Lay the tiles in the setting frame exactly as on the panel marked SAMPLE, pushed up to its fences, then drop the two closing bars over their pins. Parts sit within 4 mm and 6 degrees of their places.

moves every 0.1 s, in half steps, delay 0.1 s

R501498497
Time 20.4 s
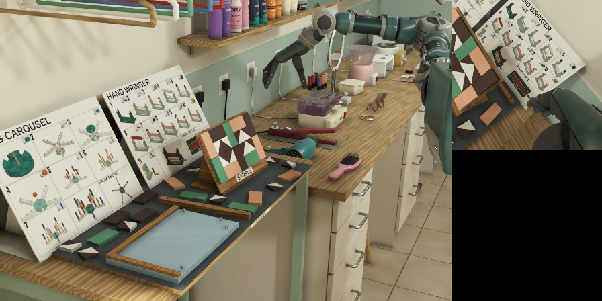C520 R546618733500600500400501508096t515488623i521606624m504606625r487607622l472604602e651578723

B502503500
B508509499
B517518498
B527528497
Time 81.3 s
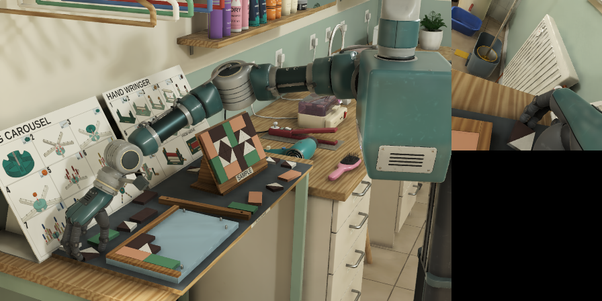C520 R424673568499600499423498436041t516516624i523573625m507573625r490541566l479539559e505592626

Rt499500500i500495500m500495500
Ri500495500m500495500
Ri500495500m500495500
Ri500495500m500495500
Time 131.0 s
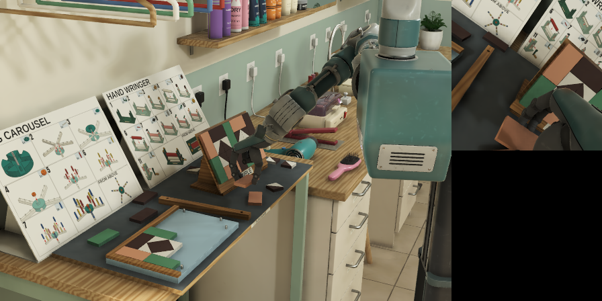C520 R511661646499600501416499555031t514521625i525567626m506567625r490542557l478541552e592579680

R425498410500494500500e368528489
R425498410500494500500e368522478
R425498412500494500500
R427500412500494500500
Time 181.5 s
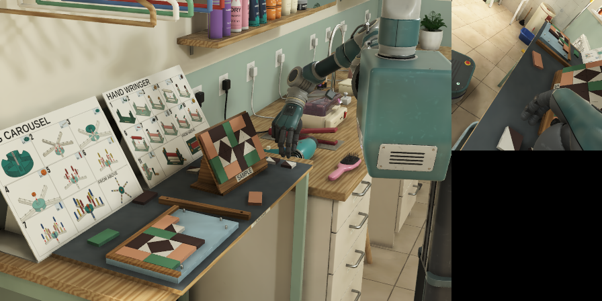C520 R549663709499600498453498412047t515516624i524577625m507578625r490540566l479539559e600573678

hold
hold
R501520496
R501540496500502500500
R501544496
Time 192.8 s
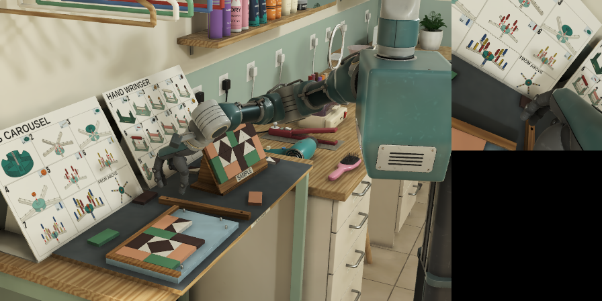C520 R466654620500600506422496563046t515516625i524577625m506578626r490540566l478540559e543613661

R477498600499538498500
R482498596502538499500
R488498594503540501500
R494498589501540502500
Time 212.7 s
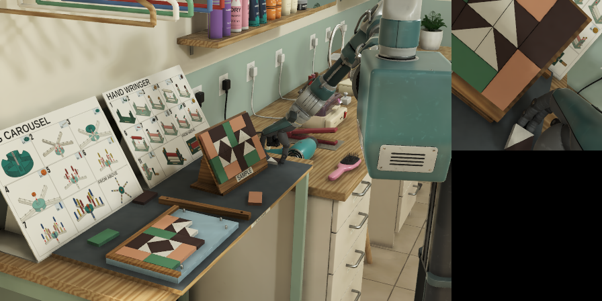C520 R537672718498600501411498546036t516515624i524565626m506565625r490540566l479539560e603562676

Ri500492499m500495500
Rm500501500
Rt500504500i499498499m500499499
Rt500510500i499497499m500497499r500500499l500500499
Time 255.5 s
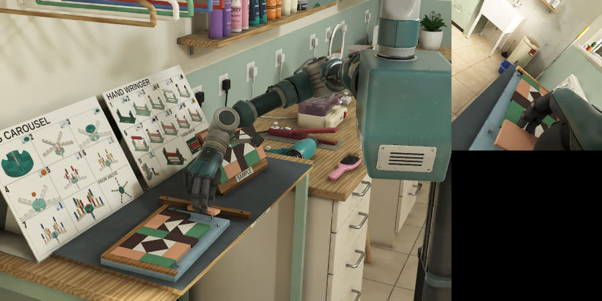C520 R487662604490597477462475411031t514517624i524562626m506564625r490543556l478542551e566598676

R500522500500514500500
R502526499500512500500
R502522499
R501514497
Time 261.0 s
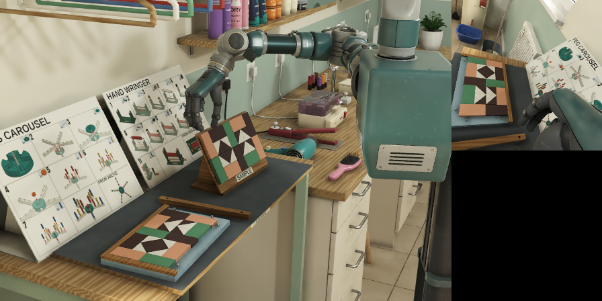C520 R487622643507599486415498447027t515525624i524567626m506568626r490540566l479539560e582579680

R508500614502538499500
R508500614502538499500
R510498615501538502500
R510498615501538502500
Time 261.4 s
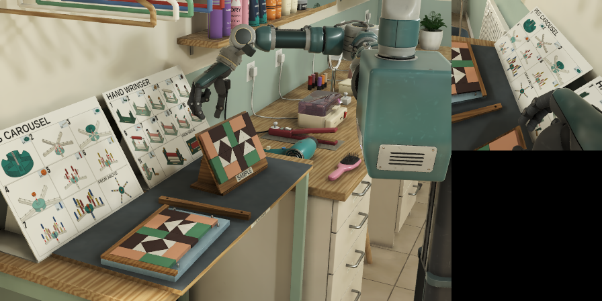C520 R489622667503599485404499472028t516525624i524568626m506568625r490540566l479539560e590575680

R510498615502540499500
R510500614502540499500e507502502
R510502614502538499500e501508502
R509514612501536502500
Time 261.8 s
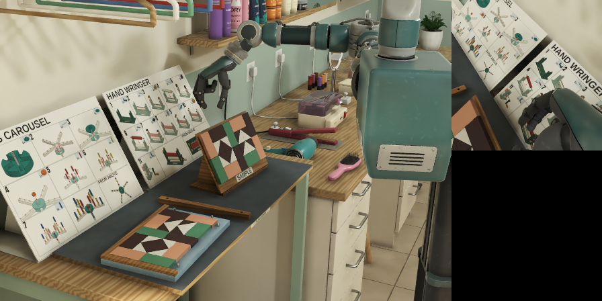C520 R490622692499599485400499499028t516525624i524568626m506568625r490540566l479539560e594574679

R509530607500536500500
R509550601502534499500
R508564593502532499500
R506578581503530501500
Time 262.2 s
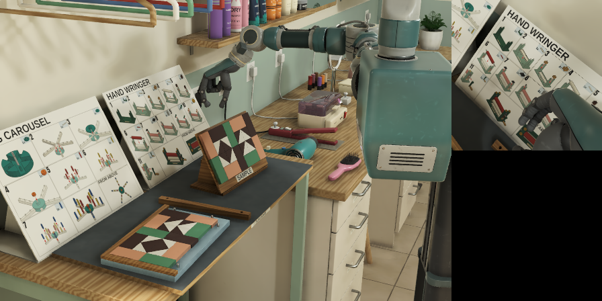C520 R492629714495599485403499524028t516525624i524568626m506568625r490540566l479539560e592575680

R505590566503528501500
R505600549502524499500
R504606535500518500500
R502596518500510500500
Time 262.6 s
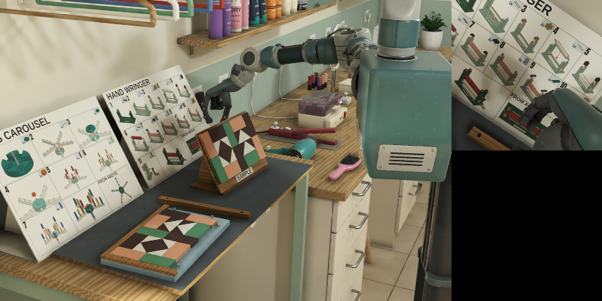C520 R493648728493599486409499541028t516525624i524568626m506568625r490540566l479539560e586579680

R503578508
R502546499503502501500
R503518497
R502500495
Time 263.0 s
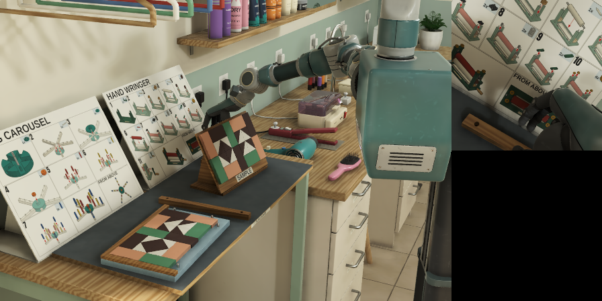C520 R493662730492599487410499544028t516525624i524568626m506568625r490540566l479539560e580585680

hold
hold
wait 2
R500496494
hold
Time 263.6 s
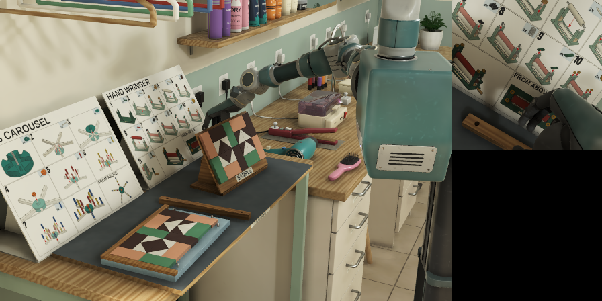C520 R493662730492599487410498544028t516525624i524568626m506568625r490540566l479539560e580585680

hold
R503496497
hold
R503504497
R503528497
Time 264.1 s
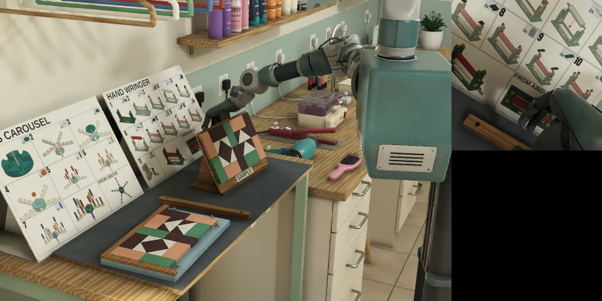C520 R493662730492599487410498544028t516525624i524568626m506568625r490540566l479539560e581584680

R503548497
R502546495
R501532496500502500500
R503518497
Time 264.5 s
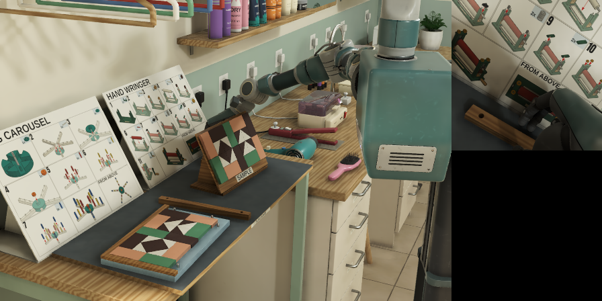C520 R493670730492599487410498544028t516525624i524568626m506568625r490540566l479539560e578588680

R502510495
hold
hold
R501494497
R501488497t499503500i500497500m500498501
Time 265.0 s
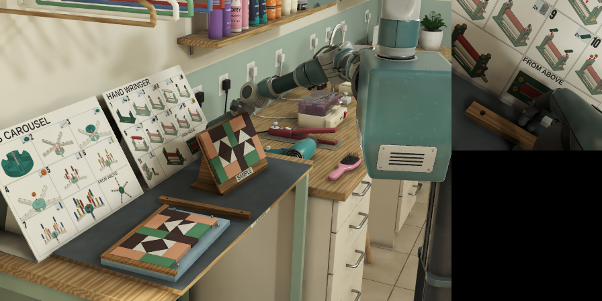C520 R493672730492599487411498545028t516525624i524568626m506568625r490540566l479539560e577589679

R501486497t499505500i500494500m500496500
Rm500495500
R502496495t500504500i500494500m500494500
Rt500504500i500494500m500495500
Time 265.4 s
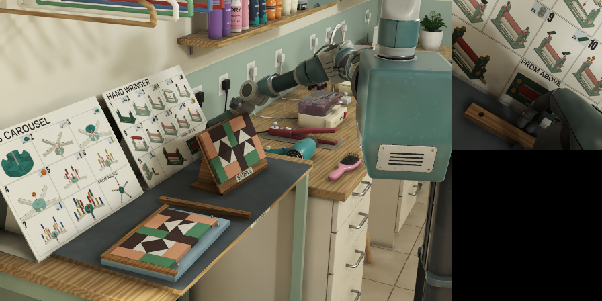C520 R493671730492599487411499545020t515529624i524563626m506565625r490540566l479539560e577589679

Rt500504500i500494500m500495500
Rt500501499i500498499m500499499
Rt501506498i499496498m500498498r500500499l500500499
Rt501512497i499495498m500496498r500500497l500500497
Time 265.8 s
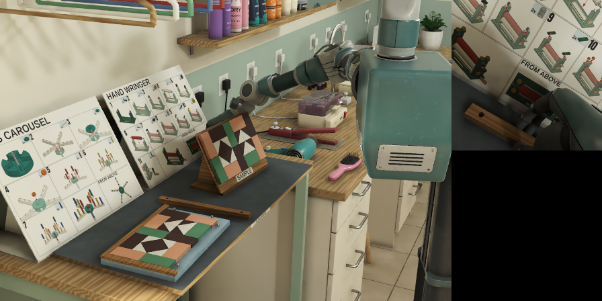C520 R493671730492599487411499545015t515530625i524560626m506561626r490540566l479539560e578589679

Rt502514496i498494498m500494498
Rr500500497
Ri498492497r500500497l501500497
Rr500500497
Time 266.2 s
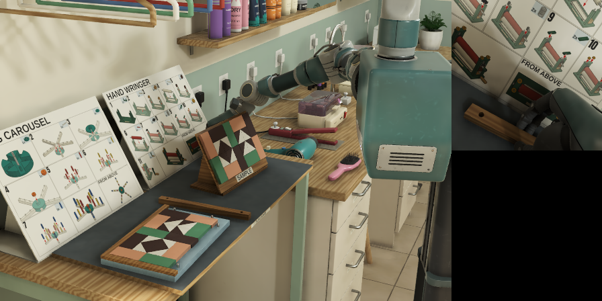C520 R493671730492599487411499545013t515532624i524560626m507561625r490540563l479539557e578589679

Rr500500497
Rt501513496i499493498r500500497l500500498
R501492496
R501476496r500501497l500501498
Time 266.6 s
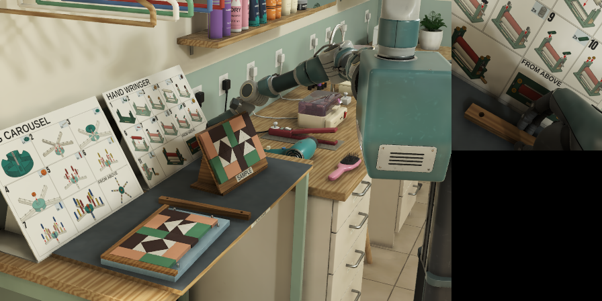C520 R493671730492599487411499545013t515531624i523560625m507560625r491540560l479539554e578589679

R498456490500498500500
R483440472502492499500
R466438447500484500500r499501499l500501499
R448456423500474500500
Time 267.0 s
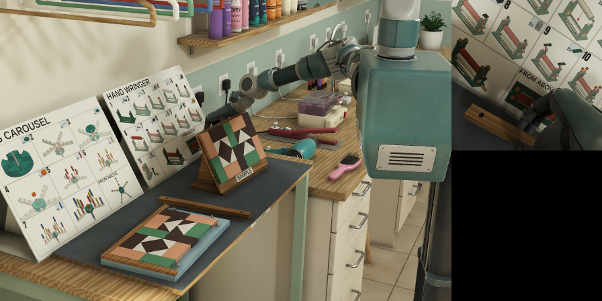C520 R492664728492599487410499543013t515532624i524560626m507560625r491541557l479540552e580585680

R439478409500470500500e474502499
R434494401500466500500r500502499l500501499
R436496400500462500500
R442498400500460500500
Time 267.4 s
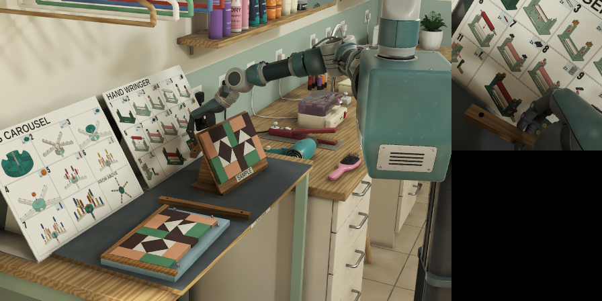C520 R480658711495599486403499524013t515532624i524560626m507560625r490542556l478541551e576585680

R445496403500460500500
R453496406500460500500
R458498409500460500500
R466498412499460503500
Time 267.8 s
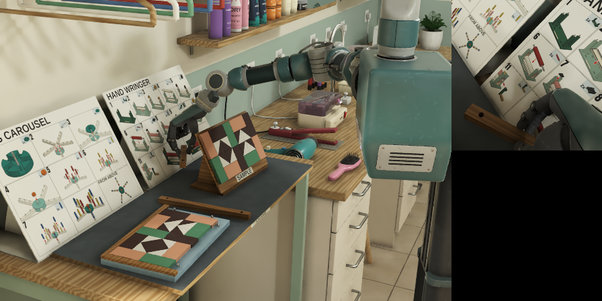C520 R468659692500599485400499496013t515532624i524560626m507560625r490543556l478542551e568589678

R473498414499460503500e462512488
R480498416500460500500
R486496416500460500500
R492496415500460500500
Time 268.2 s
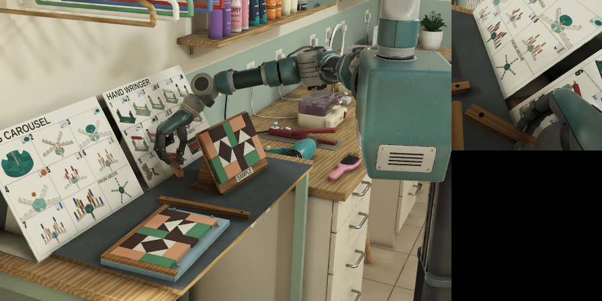C520 R462659675503599486405499468013t515532624i524560626m507560625r490543556l478542551e560591676

R501498415500460500500
R508498412500460500500
R516498409500460500500
R521498407500460500500e485504493
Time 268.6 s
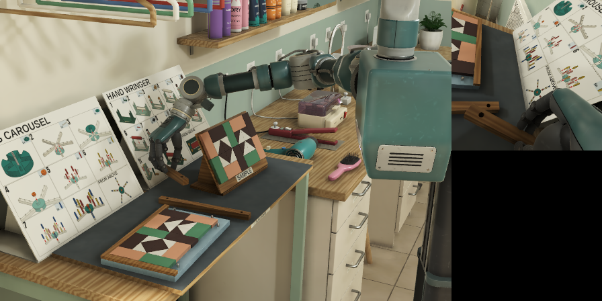C520 R461659657507599487418499442013t515532624i524560626m507560625r490543556l478542551e555593674

R528500402500460500500e483502494
R534498396500460500500e487502494
R542498393500462500500
R546500394499464498500
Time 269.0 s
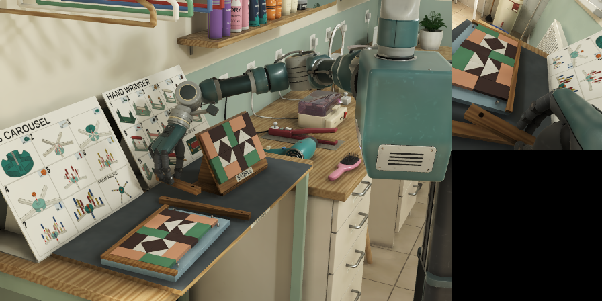C520 R466659638510599490438499421013t515532624i524560626m507560625r490543556l478542551e553594673

R546504400499466498500
R536518423500476500500
R523530451498486501500
R513524478
